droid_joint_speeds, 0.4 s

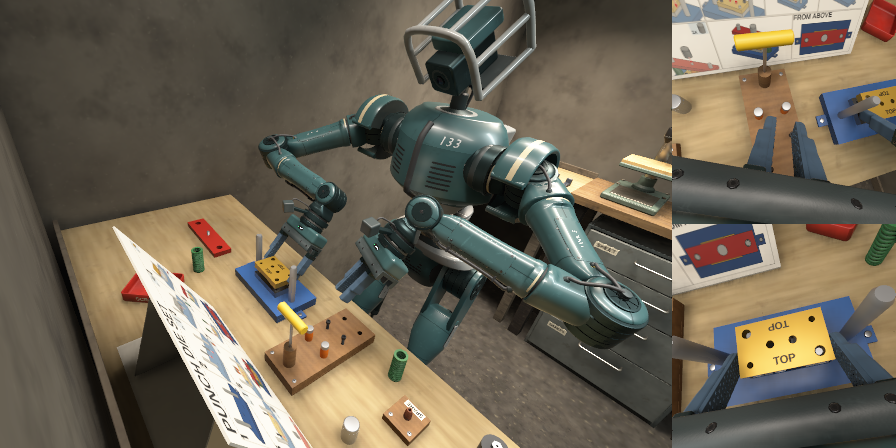R joints 66 37 -90 124 -154 89 89, 452 -102 65, 65 -2 -76, -1 -100 1, 96. L joints 67 50 -70 131 -131 77 53, 451 119 152, 56 -25 -79, -42 -91 -1, 19. Torso joints 426. Base. Camera 832 463 594, -60 -62 -50, -76 64 11

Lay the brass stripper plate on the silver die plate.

[-0.07, 0.00, -0.02, -0.09, -0.02, -0.10, -0.02, 0.22, 0.00, 0.00, 0.00, -0.01, 0.00, -0.01, -0.01, 0.83, 0.000, 0.000, 0.000, 0.000]
